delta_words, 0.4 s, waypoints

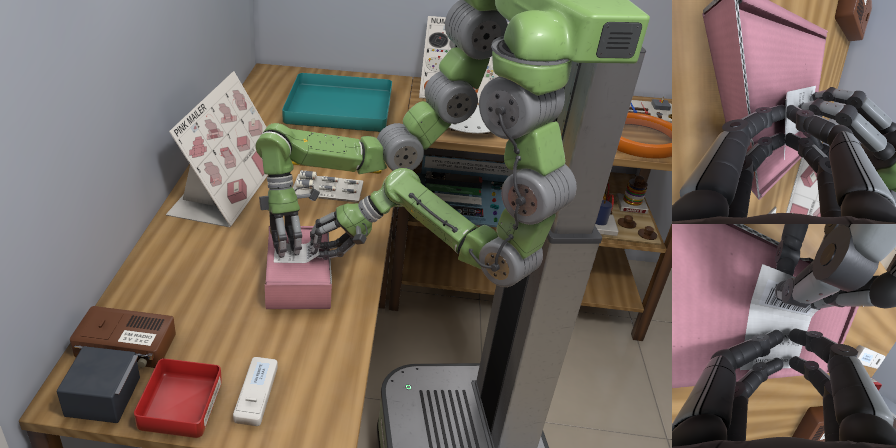R -86 982 1318, 12 92 -38, 29 -39 -87, 5, tips 19 -8 143, 18 14 147, -18 14 146, -18 -9 144. L -15 977 1321, -74 67 -3, -67 -74 -2, 0, tips 19 7 146, 18 -3 146, -18 -3 146, -18 7 146. Base. Camera 1070, 2 57 82, 100 -3 0

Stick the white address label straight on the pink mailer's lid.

R right 3 down 10 near 1 tipaway 0 open 14t499486506i500500500m500500500r500489505 L left 1 up 3 tipaway 0t500499499i500502499m500502499r500498499 B500500500
